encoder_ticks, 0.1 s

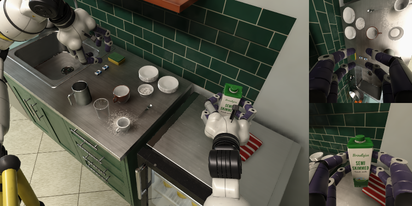R joints 70 5 -51 86 -140 51 -70, 924 223 208, 66 71 -26, 73 -68 0, 59, tips 29 -42 234, 29 43 234, -29 43 234, -29 -42 234. L joints 153 78 -107 118 -87 113 -122, 519 670 302, 42 27 -87, -79 -36 -50, 35, tips 30 31 234, 29 -30 234, -29 -31 234, -29 31 234. Torso joints 499. Camera 372 -210 910, 30 60 -74, 90 -43 2
2845,2103,1472,3029,449,2633,1254,59,29,-42,234,29,43,234,-29,43,234,-29,-42,234,3791,2937,828,3386,1055,3332,663,35,30,31,234,29,-30,234,-29,-31,234,-29,31,234,499

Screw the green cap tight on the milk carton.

2835,2121,1472,3006,444,2609,1245,44,30,-14,225,29,2,219,-29,2,220,-29,-3,220,3791,2937,828,3387,1055,3333,664,35,30,31,234,29,-30,234,-29,-30,234,-29,30,234,499
